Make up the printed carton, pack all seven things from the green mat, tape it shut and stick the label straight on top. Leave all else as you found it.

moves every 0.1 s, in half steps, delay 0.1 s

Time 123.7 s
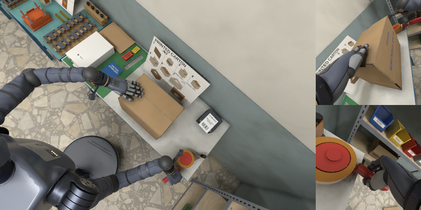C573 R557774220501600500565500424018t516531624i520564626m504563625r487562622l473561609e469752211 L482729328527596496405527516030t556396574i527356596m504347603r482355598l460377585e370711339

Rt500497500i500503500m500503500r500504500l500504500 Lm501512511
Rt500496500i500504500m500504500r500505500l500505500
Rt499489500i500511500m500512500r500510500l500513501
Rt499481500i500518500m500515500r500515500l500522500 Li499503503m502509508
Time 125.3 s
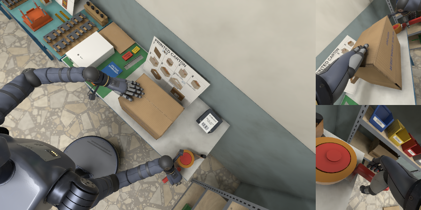C573 R557775220501600500564500423062t515508624i521585626m504585625r487585622l473588609e469752211 L482729328526596496405527516030t556396574i527356597m505346602r482355598l460377585e371711339

R490512501500506500500 Li499507507m501508508
R492516501500506502500 Li499506506
R494522501 Li499503502m501509509
R496532501500502500500
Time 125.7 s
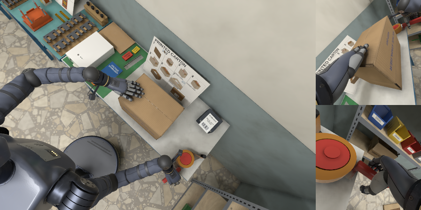C573 R555777220500600501561501421062t515508624i521585626m504585625r487585622l473588609e467752212 L482729328526596496405527515029t556396574i527358598m505347602r482355598l460377585e371711339

R498538500
R498532500 Li499504504
R500522500
R502512502
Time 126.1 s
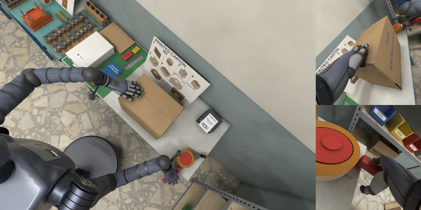C573 R555784219500600501561500421062t515508624i521585626m504585625r487585622l473588609e465753211 L482729328526596496405527515030t556396574i527357596m505347602r482355598l460377585e371711339

hold
hold
Li499504505
Ri500493500m500492500r500493500l498502499
Ri501492501m499493502r499490501l497491502
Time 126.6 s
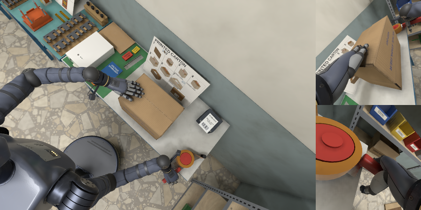C573 R555785220500600501561500421062t515508624i521585626m504585625r487585622l473588609e465753212 L482729328526596496405527515030t556396574i527357596m505347602r482355598l460377585e371711339

Ri501487499m499488498r498487498l498487502 Li499504504m500509509
Ri501486498m500487496r499487498l499487502
Ri501487497m501487496r500487497l500487501
Ri500487496m501488495r501488496l501488500 Li499504505
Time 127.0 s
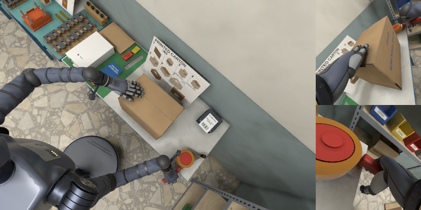C573 R555785220500600501561500421044t515508624i523566624m504568622r486567620l470573612e465753212 L482729328526596496405527516029t556396574i527357596m504347602r482355598l460377585e371711339

Ri499487496m501488495r502488496l502488499 Li499505506
Ri499488495m501489494r502489495l503488498 Li499504505
Ri499488494m500489493r502489494l503489498
Ri498489494m500490493r501489494l504489497 Li500503504
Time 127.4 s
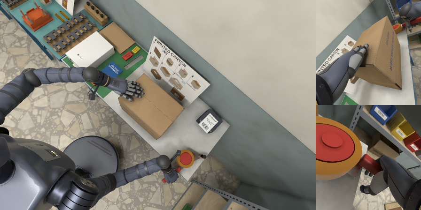C573 R555785220500600501561501421030t515508624i522552619m505555616r488554615l473559610e465753212 L482729328526596496405527516029t556396574i526357597m504347602r482355598l460377585e371711339

Ri498489493m500490492r501490493l504490496 Lm501509508
Ri499490493m500491492r501490493l505490496 Li500503503
Ri499490492m500491491r501491492l505491495 Li500506506
Ri500494494m501492493r501493493l502497498 Li500505505m501509509
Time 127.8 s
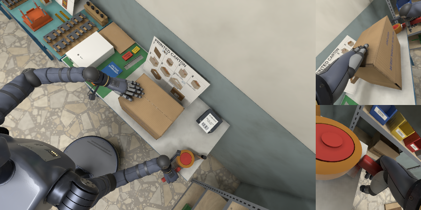C573 R555785220500600501561501421015t515508624i520537609m505541604r490539605l478545605e465753212 L482729328526596496405526516029t556396574i527357597m504347601r482355598l460377585e371711339

Ri499495494m501493491r501492491l502496497 Li500503503
Ri499496495m500493491r501493491
Ri499497495m500494490r501493491l502497498
Ri500498496m500495490r501494491
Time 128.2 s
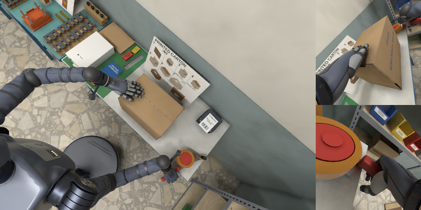C573 R555785220500600501561500421008t515508624i519531601m505531593r491530594l479541603e465753212 L482729328526596496405526515029t556396574i527357597m505347601r482355597l460377585e371711339

Ri500499496m500496491r501495490
Ri500499496m500496490r501495490 Lm501509510r501500500
Ri500500496m500496490r501497492
Ri500500496m500497490r500499494 Lm500511511
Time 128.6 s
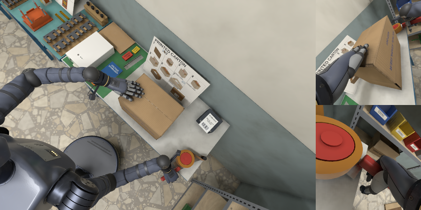C573 R555785220500600501561500421005t515508624i519530596m505527582r492524582l480540602e465753212 L482729328526596496405526515030t556396574i527357597m505346601r483355597l460377585e371711339

Ri500500496m500499492r500501496 Li499502503m500510511
R500500500i500500496r500501496
Ri500500496r500501496
Ri500500496r500501496 Li499505505m500509509r499500500
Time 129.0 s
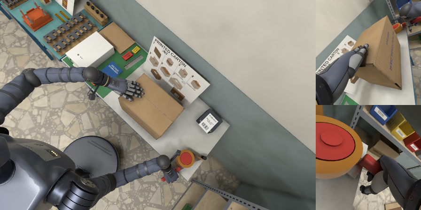C573 R555785220500600501561500421004t515508624i519530590m506526576r492525577l480540602e465753212 L482729328526596496405527515030t556396574i527356597m504346602r483355597l460377585e370711339

Ri500500496r499501496
Ri500500496r499501495 Li499504504
Ri500500496 Li500502502m501509509
R500498500i500500496r500500495 Lm501510509
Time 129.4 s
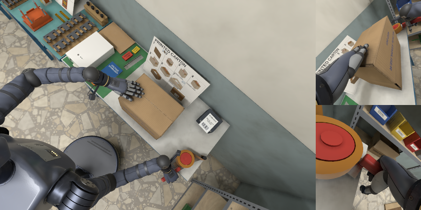C573 R555785220500600501561500421004t515508624i519530585m505526575r491525575l480540602e465753212 L482729328526596496405527516030t556396574i526357597m504347602r482355597l460377585e370711339

hold
Li500503503
hold
Lm501511511
Ri500501497m500506502r500502496l500500498
Rl503492493
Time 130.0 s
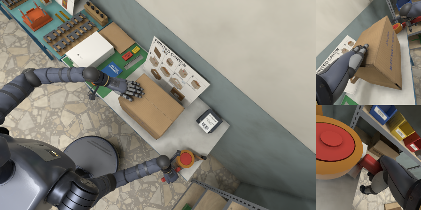C573 R555785219500600501561500421005t515508624i519530583m505526575r491525575l480540602e465753211 L482729328526596496405526515030t556396574i527356596m504347602r482355597l460377585e371711339

Ri500501497 Li500503504
Ri500501497m500502500l503492493
Ri500502497l504493492
Ri500502497m500501499r500500497
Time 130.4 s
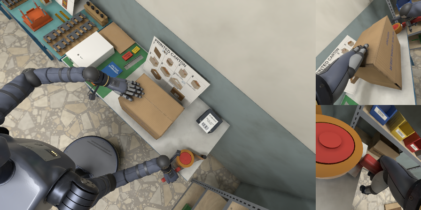C573 R555785219500600501561500421007t515508624i519531579m505530577r491527574l481533595e465753211 L482729328526596496405527515030t556396574i527356596m505347602r482355597l460377585e371711339

Ri500502497l504496495
Rm500501499r500501498l503497497
Li499503503m500510511
hold
Li499504504
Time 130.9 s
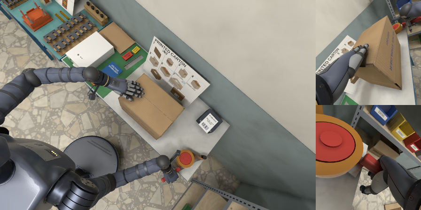C573 R555785220500600500561500421008t515508624i519532578m505530576r492527573l481531593e464753211 L482729328526596496405527515030t556396574i527356596m505347602r482355597l460377585e371711339

hold
Lm500511511
Rt494507500i500501496m500502497r500501495l501502499
Rt496523500l502501498
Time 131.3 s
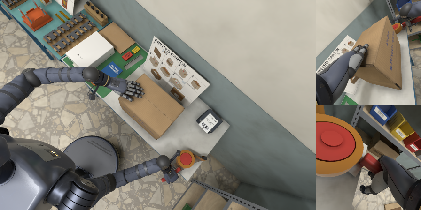C573 R555785219500600501561500421008t515509624i519533578m505530576r492527574l481531593e465753211 L482729328526596496405527516029t556396574i526357597m504347603r482355597l460377585e371711339

Rt498527499m500502498 Lm501511510
Rt503528495
Rt506530489l502500499 Li500503504m501509509
Rt506529487l502501499
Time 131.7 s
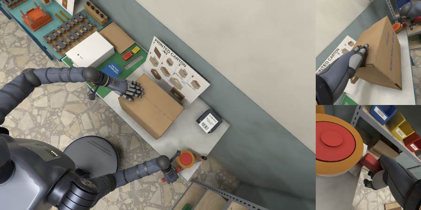C573 R555785219500600501561501421000t513537622i519533577m505532576r492528573l481532592e465753211 L482729328527596496405527516029t556396574i526357597m504347603r482355597l460377585e371711339

R500500502498500500500t506527485
Rt506525484 Li500503503
Rt506523484l502500499 Li500504504m501510509
Rt505522484
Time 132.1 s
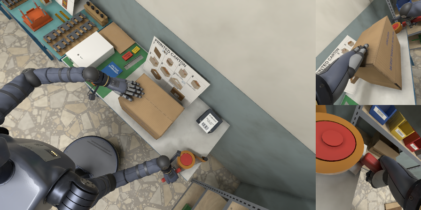C573 R555785219500600501560501420000t518553613i520535576m505534575r492528571l481534593e465753211 L482729328526596496405527515030t556396574i526356596m504347602r482355597l460377585e371711339

R501504504t505521484r500501498l501500498 Li501504504
hold
Rt509519487 Lm501510510
R501500504t509519487l501500499 Lm501511510
